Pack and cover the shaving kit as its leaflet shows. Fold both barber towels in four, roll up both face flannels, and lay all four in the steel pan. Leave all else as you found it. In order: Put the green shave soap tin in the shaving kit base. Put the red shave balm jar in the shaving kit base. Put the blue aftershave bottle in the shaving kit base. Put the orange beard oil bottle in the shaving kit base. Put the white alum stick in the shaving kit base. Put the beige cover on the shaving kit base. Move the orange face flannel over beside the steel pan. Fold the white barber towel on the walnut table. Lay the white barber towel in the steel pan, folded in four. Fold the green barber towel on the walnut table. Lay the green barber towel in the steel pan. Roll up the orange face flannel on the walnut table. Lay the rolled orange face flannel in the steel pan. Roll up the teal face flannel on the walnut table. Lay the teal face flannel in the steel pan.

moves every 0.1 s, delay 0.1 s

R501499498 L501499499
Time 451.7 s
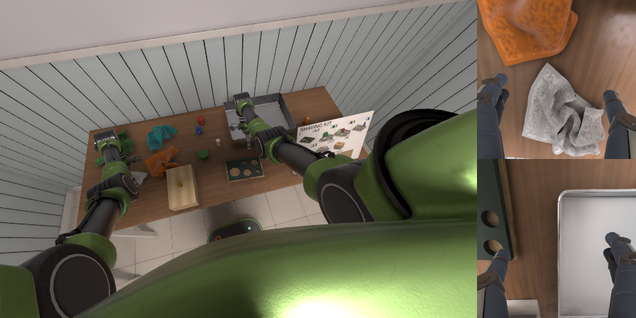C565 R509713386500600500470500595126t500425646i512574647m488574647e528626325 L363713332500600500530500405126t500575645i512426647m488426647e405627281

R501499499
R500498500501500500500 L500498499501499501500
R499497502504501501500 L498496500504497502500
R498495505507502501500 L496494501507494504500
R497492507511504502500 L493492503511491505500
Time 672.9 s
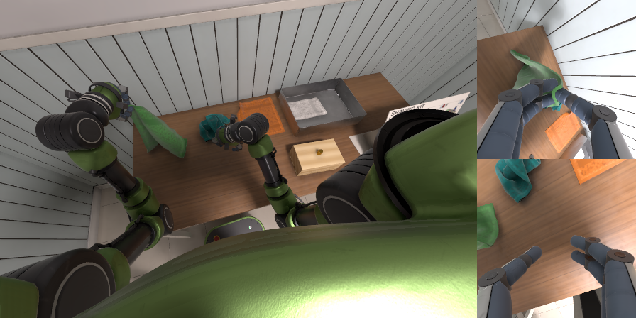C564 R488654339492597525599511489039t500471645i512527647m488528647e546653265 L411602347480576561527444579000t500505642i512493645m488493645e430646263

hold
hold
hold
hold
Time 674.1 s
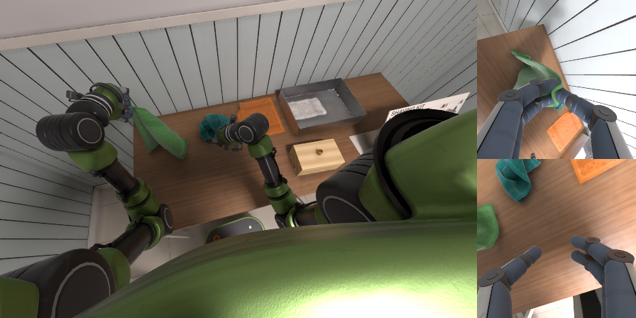C564 R488654339492597525599511489039t500471645i512527647m488528647e546653265 L411603346480578560528446579000t500505642i512493645m488493645e430647262

L515525480489506501500
L517528478487507501500
L517530478486508501500
L516531478487508500500
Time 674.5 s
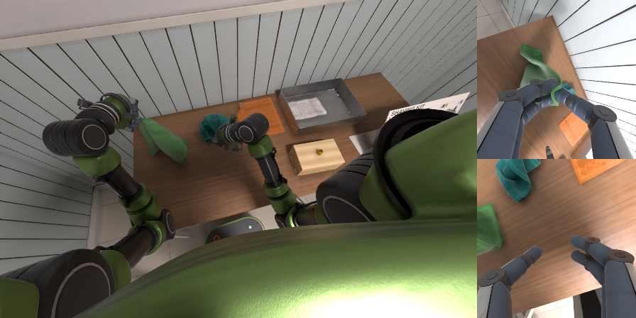C564 R488654339492597525599511489039t500471645i512527647m488528647e546653265 L415611340483583553533455583000t500505642i512493645m488493645e432648258

L515532478487508500500
L514533478488508500500
L512534478488507500500
L511535479489507499500
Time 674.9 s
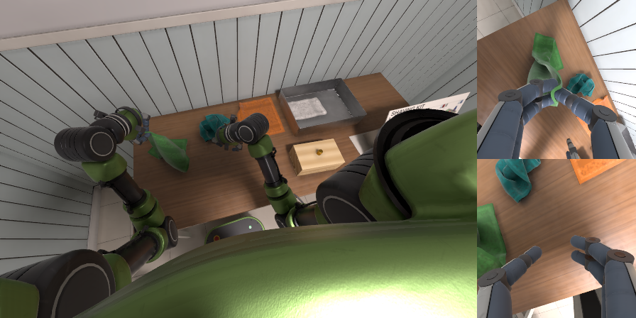C564 R487654339492597525599511489039t500471645i512527647m488528647e546653265 L420621334487590542540467585000t500505642i512493645m488493645e435650253

L510535480489507499500
L510536480490507499500
L510536480490507499500
L510536480490507499500
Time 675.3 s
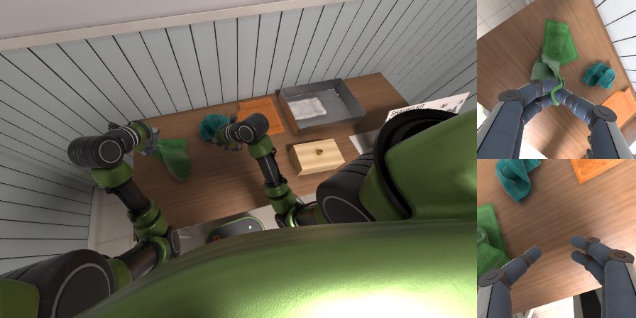C564 R487654340492597525599511489039t500471645i512527647m488528647e546653265 L423632327490594532547476585000t500505642i512493645m488493645e437652245

L510536480490507499500
L510536480490507498500
L510536480490507498500
L509536479491507498500
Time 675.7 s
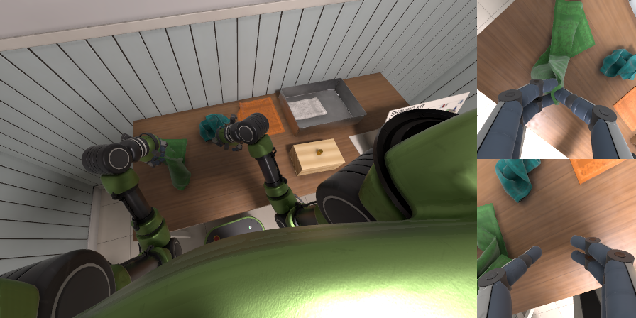C564 R487654340492597525599511489039t500471645i512527647m488528647e546653265 L427645320494598521554486583000t500505642i512493645m488493645e441653234

L508535478492507499500
L508535477492506499500
L508535476493506498500
L508535476493505498500
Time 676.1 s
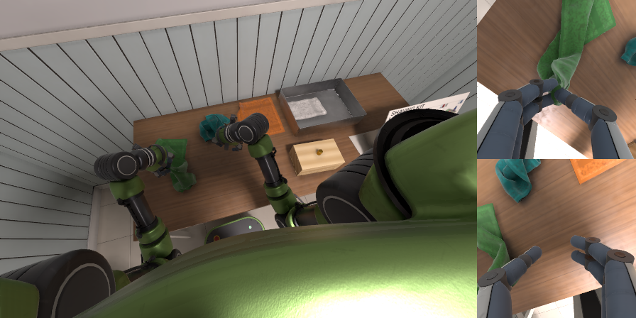C564 R487654340492597525599511489039t500471645i512527647m488528647e546653265 L429655315496599513559492580000t500505642i512493645m488493645e443653228

L508535476493506498500
L508535476493506498500
L508535477494506498500
L507536477495505499500
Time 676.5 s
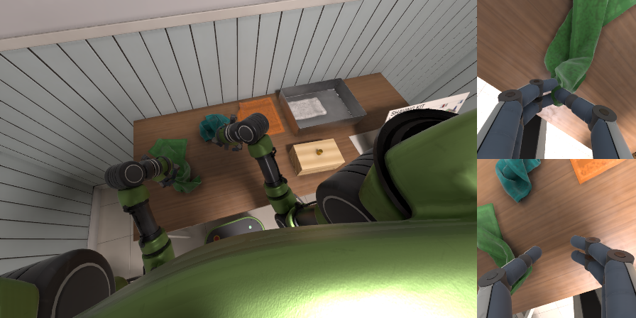C564 R487654340492597525599511489039t500471645i512527647m488528647e546653265 L432668306499600505564497577000t500505642i512493645m488493645e446652217

L507536478496505499500
L507537479497505500500
L507537480499505500500
L507538481500505500500
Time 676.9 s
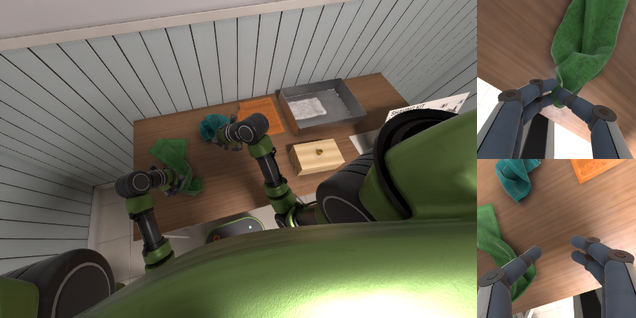C564 R487654340492597525599511489039t500471645i512527647m488528647e546653265 L434679300500600500568500573000t500505642i512493645m488493645e450651209

L506537482500504500500
L505534483500504500500
L505529485500503500500
L504521489
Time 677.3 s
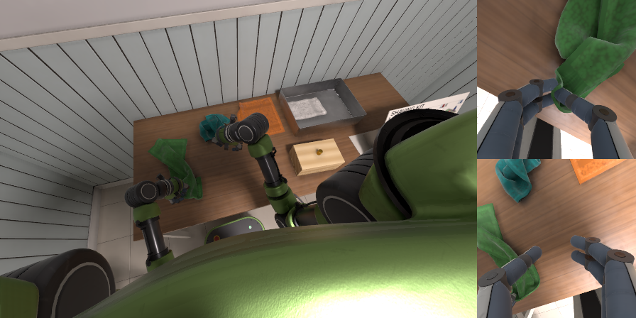C564 R487654340492597525599511489039t500471645i512527647m488528647e546653265 L435691295500600500572500570000t500505642i512493645m488493645e452648202

L503514493500502500500
L501507496
hold
hold
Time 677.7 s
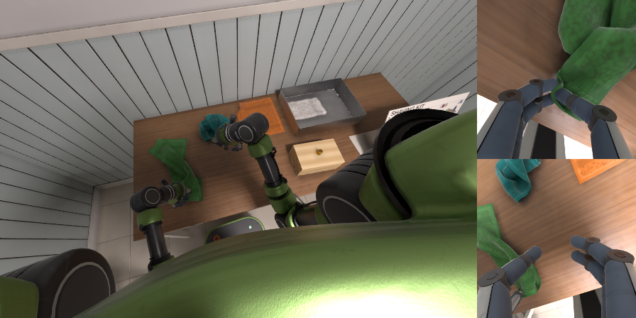C564 R487654340492597525599511489039t500471645i512527647m488528647e546653265 L436695293500600500573500568000t500505642i512493645m488493645e453648200

hold
hold
hold
hold
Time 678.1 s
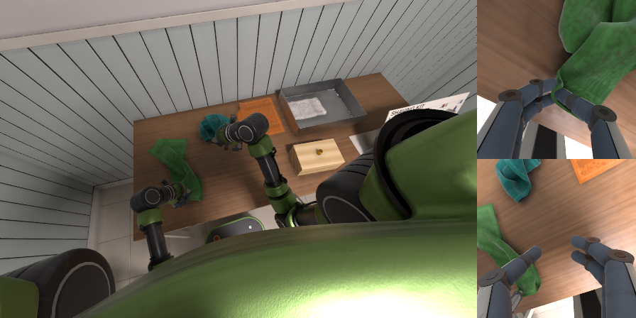C564 R487654340492597525599511489039t500471645i512527647m488528647e546653265 L436696292500600500573500568000t500505642i512493645m488493645e453648200

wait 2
R499500500499500500500
R497501501498499499500 Lt500491496i500508496m500508496
R494501502497499499500 Lt500502501i500499500m500499500
R492502504496498498500 Lt500510503i500493501m500493501
R490503505495498498500 Lt500512504i500492502m500492502
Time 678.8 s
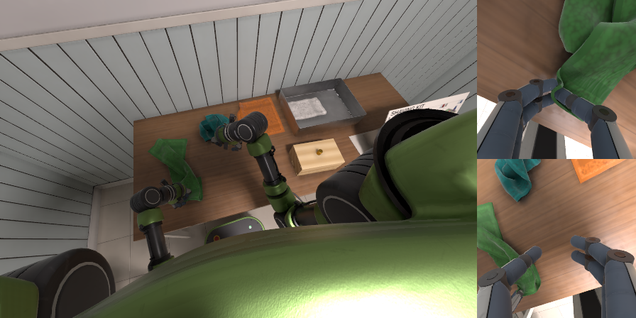C564 R487654340493597523599510490039t500471645i512527647m488528647e545653267 L436696292500600500573500568000t500505642i512493645m488492645e453648200

R489503506494498498500 Lt500515503i500488501m500488501
R488504506494498498500 Lt500507501i500494501m500494501
R488504506494498498500 L500498499t500507500i500493500m500493500
R488504505494498498500t500501500 L500494499t500503500m500497500
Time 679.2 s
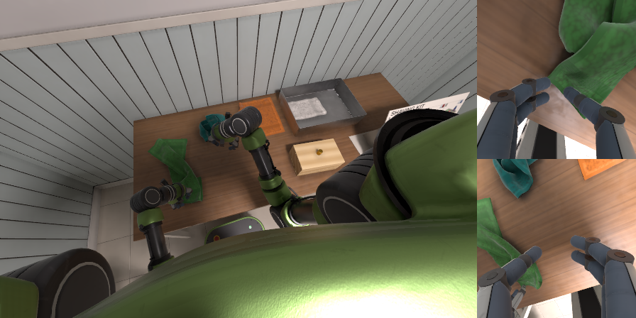C564 R483656342494598517599507491039t500471645i512527647m488528647e541653272 L436696292500600500573500568021t500520646i512482647m488482646e453648200

R488504505494498498500 L498484498t500506500i500494500m500494500
R488504505494498498500 L496474499t500503500i500496500m500496500
R488504506494498498500 L491466502500499500500t500505500i500494500m500494500
R487504506494498498500m500499500 L486463507i500496500
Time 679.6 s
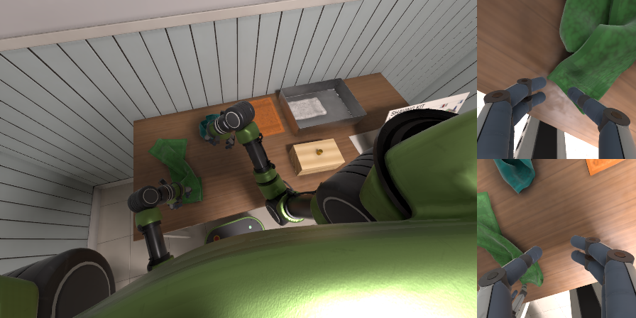C564 R479657344497599510600504493038t500472645i512527647m488528647e538652278 L435692292500600500573500568031t500525646i512477647m488477647e453648201

R486505506494498498500 L479468517500498500500
R484505506494498498500 L472476527500497500500
R478508507495497498500 L466485536500496500500
R472511508 L462490541500495500500
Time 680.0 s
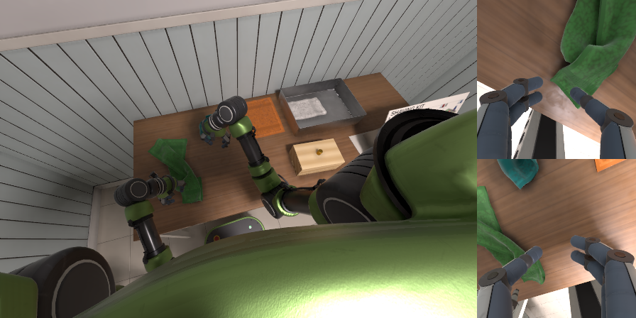C564 R475659346499600504600501495038t500472645i512527647m488527647e534650283 L430682297500600500572500569038t500528646i512473647m488473647e451651209

R464514509498497500500 L460493544500495500500
R458516509499497500500 L460494545500495501500
R455517509 L460495546500495501500
R453518509500497500500 L460495546500495501500
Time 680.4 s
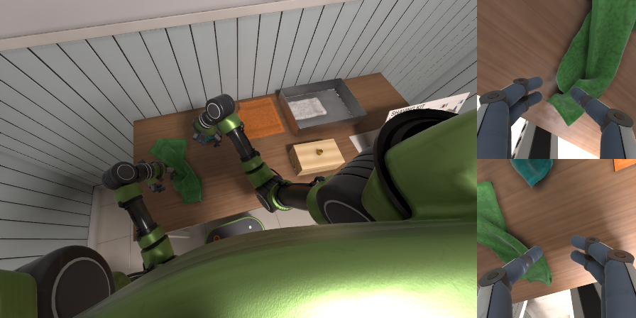C564 R465663349500600500600500498038t500472645i512527647m488527647e529648288 L418679310500600500568500573038t500528646i512473647m488473647e444653226

R452519510 L460495546501495500500
R452519510501497501500 L460495546501495500500
R452519510501497501500 L460495546501495500500
R454519509501497501500 L461495545501495501500
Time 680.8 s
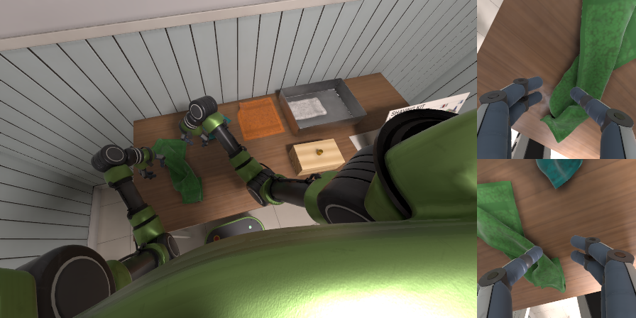C564 R450669352501600500600499501038t500472645i512527647m488527647e521644292 L405678325500600500564500577038t500528646i512473647m488473647e435652241

R457517508500497501500 L464495541500495501500
R464514507 L469496535500496501500
R474510505 L478496525
R484506503 L487497516501498501500
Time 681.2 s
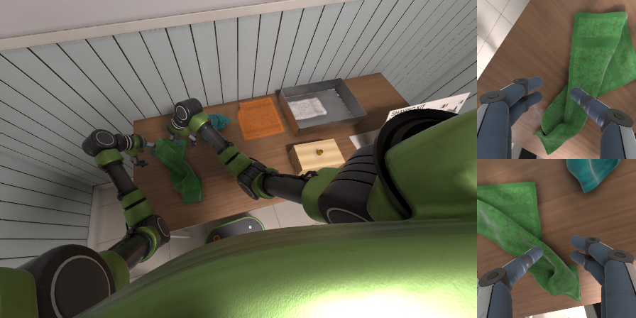C564 R436675355501600500600499504038t500472645i512527647m488527647e513640297 L394677338500600499560500580038t500528646i512473647m488473647e427648254

R492503501 L494498508
R497501500 L498498503
hold
hold
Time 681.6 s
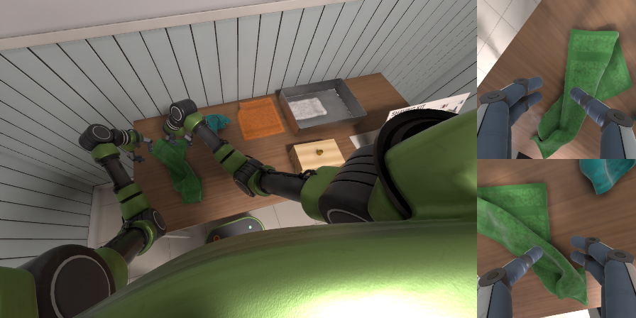C564 R432677356500600500600500505038t500472645i512527647m488527647e511638298 L390677342500600500559500581038t500528646i512473647m488473647e424647258

hold
hold
hold
B504500500
B513500501
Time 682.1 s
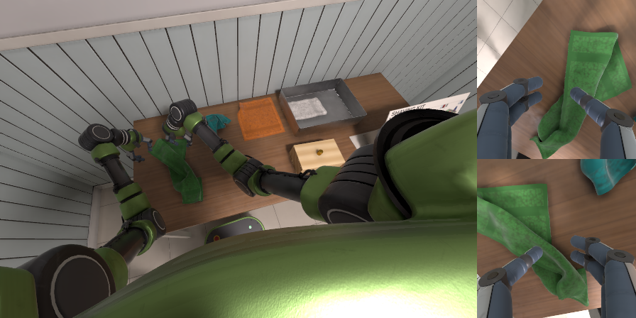C564 R431677356500600500600500505038t500472645i512527647m488527647e511638298 L390677342500600500559500581038t500528646i512473647m488473647e424647258

B525500501
B532500501
B532500501
R501500501500499500500 B524500501
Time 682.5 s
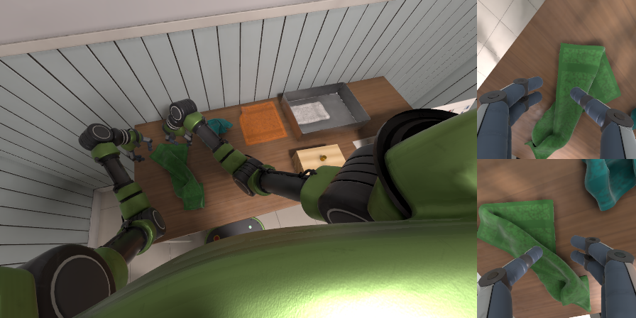C564 R431677357500600500600500505038t500472645i512527647m488527647e511638297 L389677343500600500559500581038t500528646i512473647m488473647e424647258

R502497496
hold
hold
hold
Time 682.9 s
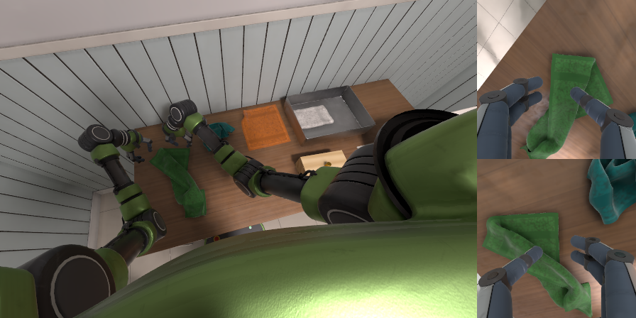C564 R432676355500600500600500506038t500472645i512527647m488527647e511638298 L390676342500600501559500581038t500528646i512473647m488473647e424647258

hold
hold
hold
hold
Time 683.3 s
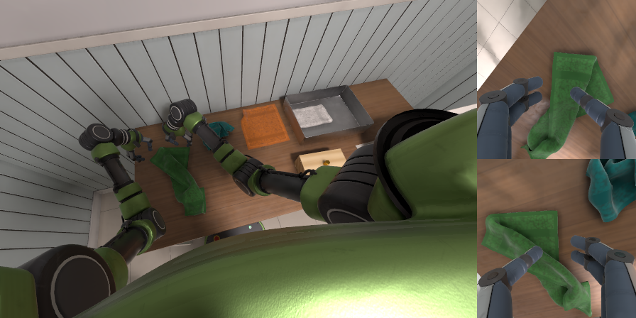C565 R431677356500600500600500505038t500472645i512527647m488527647e511638298 L390677343500600500559500581038t500528646i512473647m488473647e424647258

hold
hold
hold
hold
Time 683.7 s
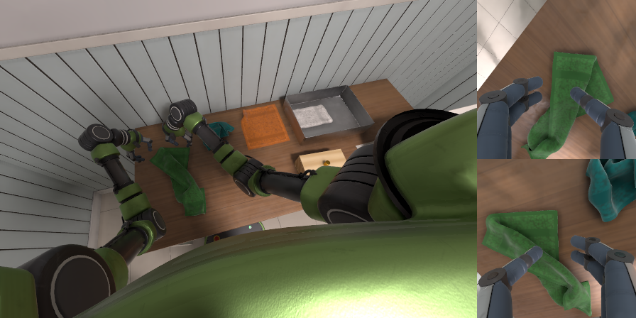C564 R431677356500600500600500506038t500472645i512527647m488527647e510638298 L390677343500600500559500581038t500528646i512473647m488473647e424647259

hold
hold
R500501500 L501501500
R499505500 L501504501
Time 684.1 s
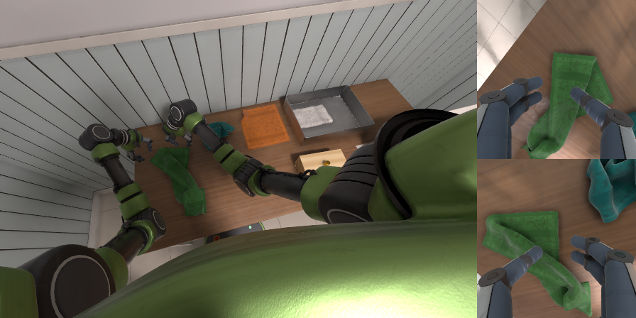C564 R431677356500600500600500505038t500472645i512527647m488527647e511638298 L390677342500600500559500581038t500528646i512473647m488473647e424647258

R496512502 L501512505
R494519504 L501519509
R491525507 L501525512
R490528508 L501529514
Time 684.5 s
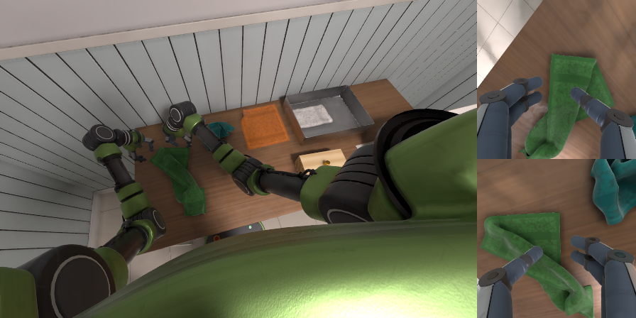C564 R430681357500600500600500505038t500472645i512527647m488527647e510637299 L390681345500600500559500581038t500528646i512473647m488473647e424647259

R489529508 L500529513500501500500
R490527507500501500500 L500527512
R493521505 L501520509
R496514503 L501514507
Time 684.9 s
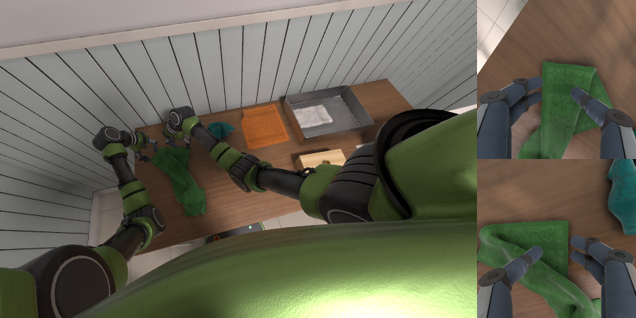C564 R426691360500600499600500505038t500472645i512527647m488527647e506634301 L389691349500600500559500580038t500528646i512473647m488473647e423646261

R498507502
hold
hold
R501500499
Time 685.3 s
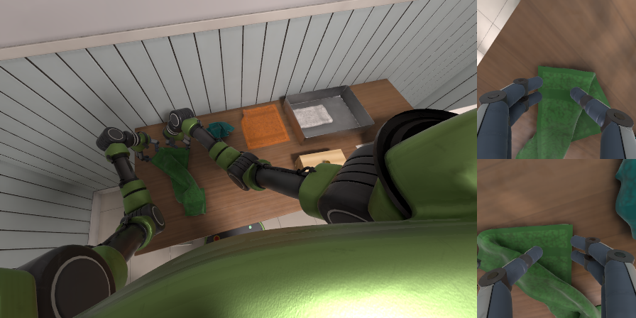C564 R425693360500600500600500505038t500472645i512527647m488527647e506633302 L389693350500600500559500580038t500528646i512473647m488473647e423645262

L501500499
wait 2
R502501499 L501501499
R502503499 L501503499
R501507499 L501507499
R501511499 L501511499
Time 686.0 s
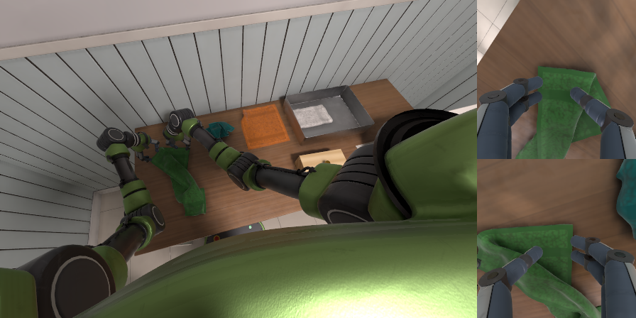C564 R425694360500600500600500505038t500472645i512527647m488527647e506633302 L389694350500600500559500580038t500528646i512473647m488473647e423645262

R501515500 L501515499
R501518499 L500517499
R501518499 L500518499
R501517499 L500516499
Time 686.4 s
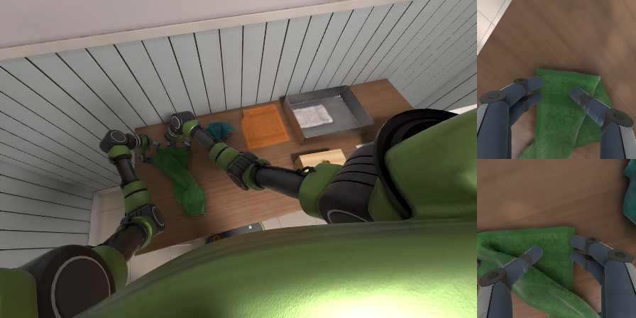C564 R425698360500600500600500505038t500472645i512527647m488527647e505633302 L389698350500600500559500580038t500528646i512473647m488473647e423645261

R501513499 L501513499
R501508499 L501508500
R501504499 L501505500
hold
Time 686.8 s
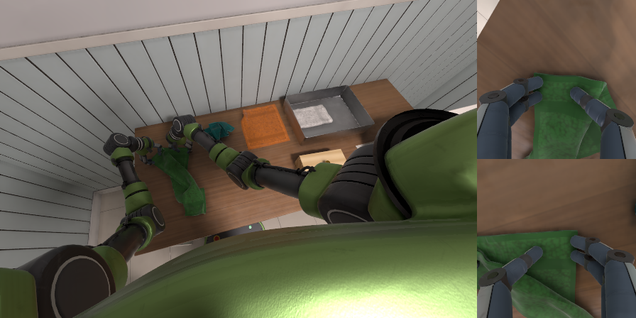C564 R425703360500600500600500505038t500472645i512527647m488527647e505632303 L389703350500600500559500580038t500528646i512473647m488473646e423645262

Ri500499500
L501502499t500501500
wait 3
Rt500508498i500494499m500493498 Lt500492498i500506499m500506499
Rt500516495i500488497m500487497 Lt500484495i500512497m500512497
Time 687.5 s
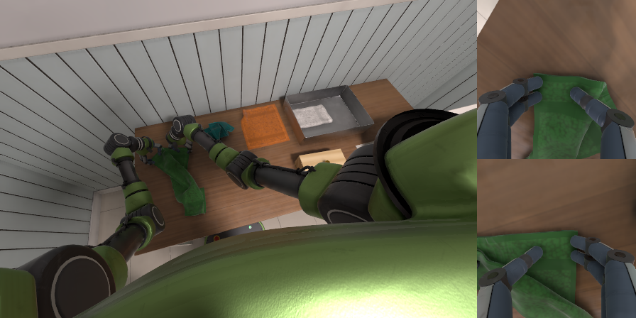C564 R424703361500600500600500505038t500472645i512527647m488527647e504632303 L389703350500600500559500580038t500528645i512473647m488473646e423645262

Rt500521492i500483495m500483495 Lt500478492i500517495m500517495
Rt500517494i500485496m500486496 Lt500482494i500515496m500515496
Rt500508498i500492498m500492498 L501500499t500492498i500508499m500508499
Rt500500502i500498501m500498501 Lt500500502i500502501m500502501
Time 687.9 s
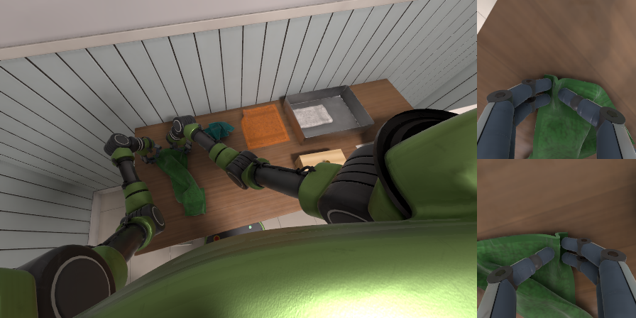C564 R425703360500600500600500505004t500491639i512513643m488512643e505632303 L389703350500600500559500580004t500508639i512487643m488487642e423645261

Rt500496503i500502502m500502502 L501499499t500504503i500498502m500498502
Rt500491505i500507503m500506503 Lt500510504i500494502m500494502
R501500500t500488505i500509503m500510503 Lt500513505i500490503m500491503
Rt500489504i500509503m500510503 Lt500512504i500490503m500490503
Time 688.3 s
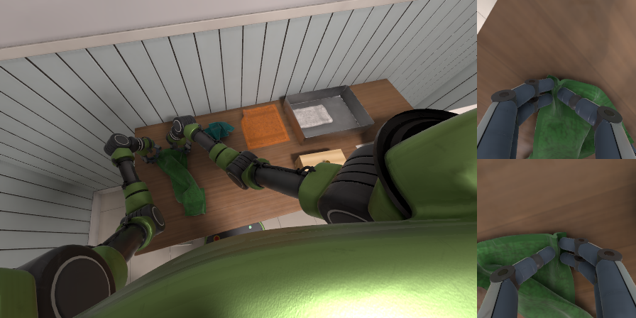C564 R425703360500600500600500505007t500488642i512513644m488512644e505632303 L389703350500600500559500580006t500511642i512488644m488488644e423645262

Rt500491502i500508502m500509502 Lt500510503i500491503m500491503
Rt500493501i500507501m500507501 Lt500508502i500493502m500493502
Rt500494501i500506501 Lt500507502i500494502m500494502
Rt500498500i500502500m500502500 Lt500502501i500498501m500498501
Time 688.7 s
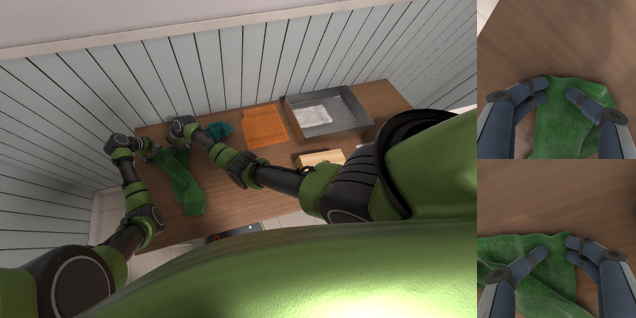C564 R424703361500600500600500505026t500478645i512521646m488521646e504632303 L389703350500600500559500580025t500522645i512480646m488479646e423645262

Rt500508498i500494499m500494499 Lt500493498i500505499m500505499
Rt500517494i500487496m500487496 Lt500484494i500512496m500511496
Rt500522491i500483494m500482494 Lt500480492i500516495m500515495
Ri500486496 Lt500487495i500511497m500511497
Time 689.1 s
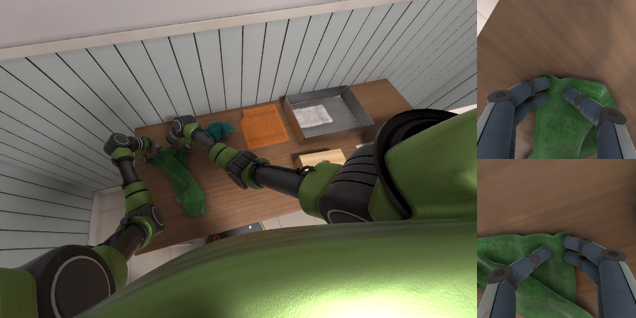C564 R425703361500600500600500505005t500490641i512512643m488512643e504632303 L389703350500600500559500580006t500511641i512488644m488487644e423645262

Rt500506498i500494499m500494499 Lt500497500i500504500m500504500
Rt500502501i500498501m500497501 Lt500501502i500500501m500500501
Rt500500501i500500501m500499501 Lt500502502i500499501m500499501
Rt500502500i500498500m500497500 Lt500502502m500499501
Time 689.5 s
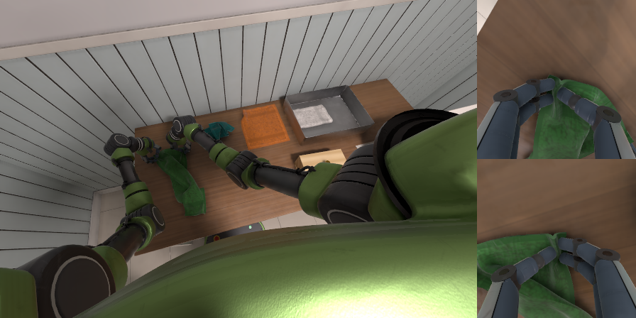C564 R425703360500600500600500505002t500491641i512510644m488510644e504632303 L389703350500600500559500580003t500509642i512490644m488489644e423645262

Rt500503500i500497500 Lt500502502i500499501
Rt500504499i500496499m500496499 Lt500501501i500500501
Rt500511496i500491497m500491497 Lt500495498i500505499m500504499
Rt500513494i500490496m500489496 Lt500488495i500510497m500509497
Ri500489496m500488496 Lt500486493i500512495m500512496
Rt500513494m500488495 Lt500486493
Lt500486493i500512495m500511496
Ri500489496m500488495
R501501499i500489495 L501501499
Rt500514493
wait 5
R502498499 L501498500
R502493499 L501493500
R502482500501500501500 L502483500501501500500
